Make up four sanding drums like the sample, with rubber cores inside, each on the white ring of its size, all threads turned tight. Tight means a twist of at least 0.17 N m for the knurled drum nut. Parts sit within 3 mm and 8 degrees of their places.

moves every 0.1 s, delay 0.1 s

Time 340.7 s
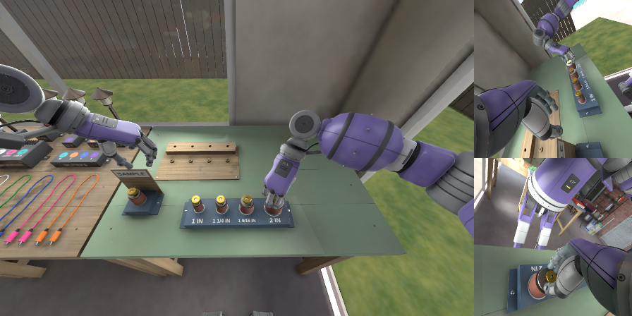C548 R531608309500600500441500420028t515525624i524568625m506568625r490541566e598554285 L438577319499600500406499466031t515476625i524430625m506430625r490459566e378538250 E500548

Rt501503500i500498500m500499500
R500500500500501500500t501509498i500498499m500498499r500500499
R500500499500508500500t502518494i499495498m500495497r500500497
R500500499500516500500t503525491i499491497m499491496
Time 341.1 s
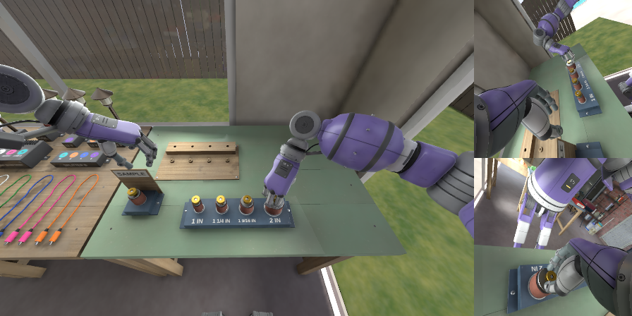C548 R531608309500600500440500420021t515529624i524564625m506565625r490541566e598554285 L438578319499600500406499466031t515476625i524430625m506430625r490459566e378538250 E500548

R500500499500519500500r500500497
R500500498500520500500t504524491i498490497m499489496r500500497
R499500498500520500500t506524491i498490497m500488496
R499500499500520501500r500500497
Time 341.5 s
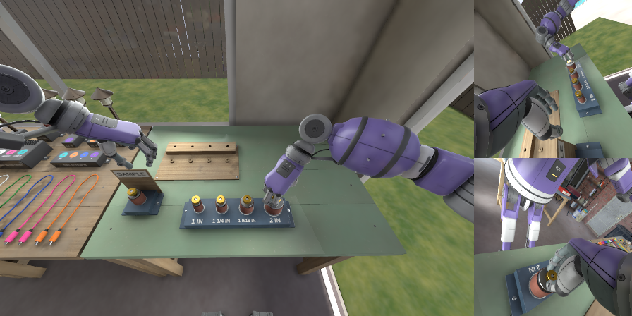C548 R532608309500600500419500441016t511531623i523561624m506564624r490541561e605554279 L438578319499600500406499466031t515476625i524430625m506430625r490459566e378538250 E500548

R499500499500520501500t509525491e513495487
R498500499500520500500t510525491r500501497
R498500500500520500500
R498500500500519501500t513526491i498493498m499487495r500501498
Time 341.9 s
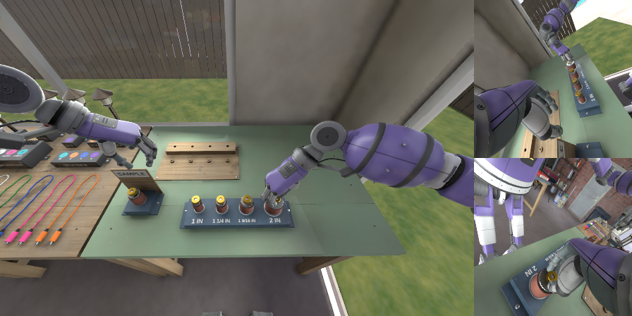C548 R531608309500600500407500463016t509531623i524560624m507564625r490541559e608552275 L438578319499600500406499466031t515476625i524430625m506430625r490459566e378538250 E500548

R499499501500512501500
Rt508526490i499496498m499487494r500501499
Rt501524490i499494498m499484493
Rt493515494i499494498m499483493
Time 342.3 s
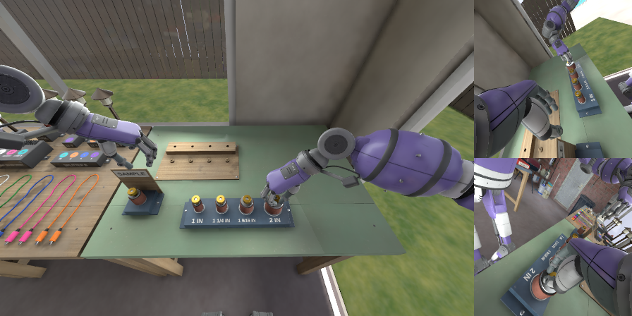C548 R531608308499600499402499479000t525545620i522556623m506562624r490542557e611552272 L438578319499600500406499466031t515476625i524430625m506430625r490459566e378538251 E500548

R500500501500500500500t493510496m500489496 L500500501
Rt494510496i499492498m500489496
R502501502t494511495
Rt495511495i500491497m499489495
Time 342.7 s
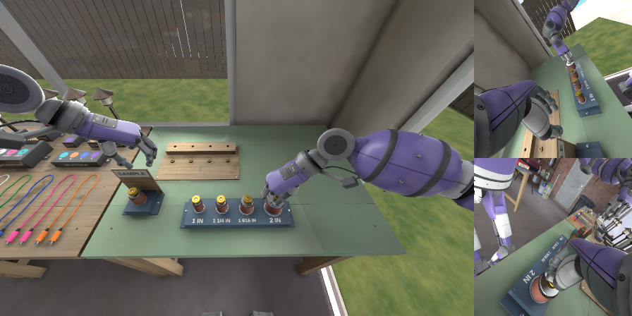C548 R531608307499600499402499479000t524547619i522557624m506559624r490543556e611552271 L438577319499600500406499466031t515476625i524430625m506430625r490459566e379538250 E500548

Rt496512495i499491497r500501499
Rt495506498i500494498m499492497r500500501
Rt492492502i500503500m500501499r500499505
Rt491479504i501511501m500508501r500498507
R502501503t491476504i501512501m501510501
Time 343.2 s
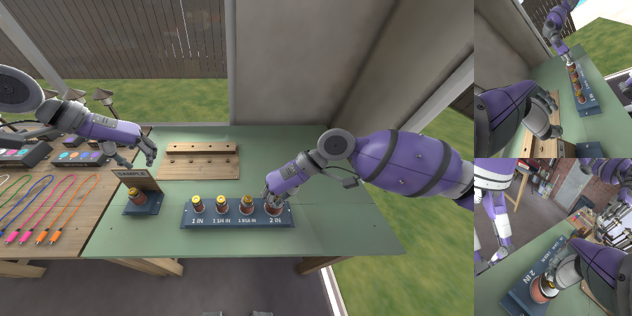C548 R531608307499600499402499479000t523546619i523561624m506561624r490542560e611552271 L438578319499600500406499466031t515476625i524430625m506430625r490459566e379538251 E500548

Rt490473505m501509501r500499505
Rt489474504i500503500m500504500r500499504
Rt492484501
Rt499499500m500499500
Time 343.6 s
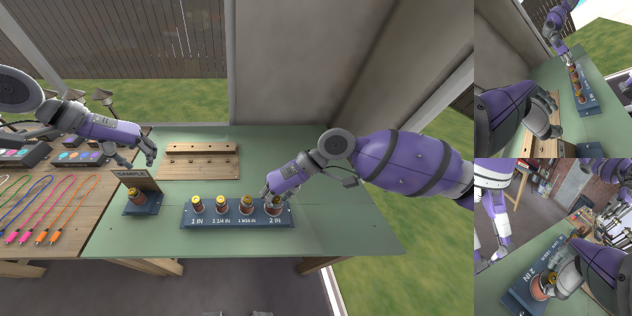C548 R531608308499600499402499479035t513519624i524569625m506569625r490540566e611552271 L438578319499600500406499466031t515476625i524430625m506430625r490459566e378538250 E500548

R500499501501495500500t503507500
R501499504501488500500
R501500505500475499500
R500500502500463499500t501502500
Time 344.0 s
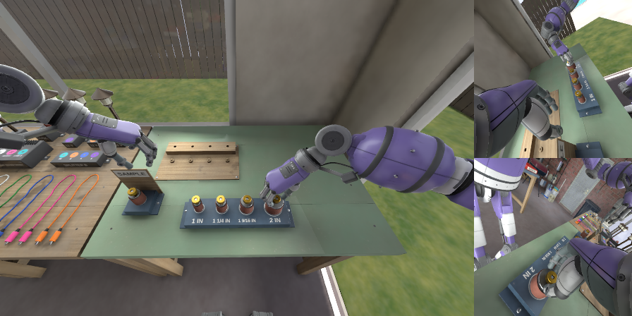C548 R531608309500600500408500461030t515524624i524569625m507569625r490540566e608553275 L438577319499600500406499466031t515476625i524430625m506430625r490459566e378538250 E500548

R499500501500470500500
R500500500500487500500
hold
hold
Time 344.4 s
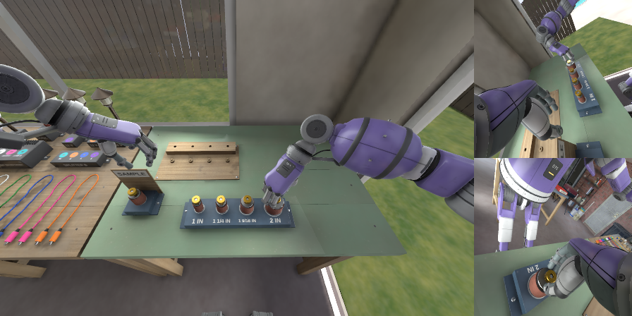C548 R531608309500600500422500437030t515524624i524569625m507569625r490540566e603554280 L438578319499600500406499466031t515476625i524430625m506430625r490459566e379538250 E500548

R499500500t500501500i500499500m500499500
Rt500507500i500494500m500493500
Rt500512500i500489500m500489500
R500500499500501500500t500506500i500494500m500495500
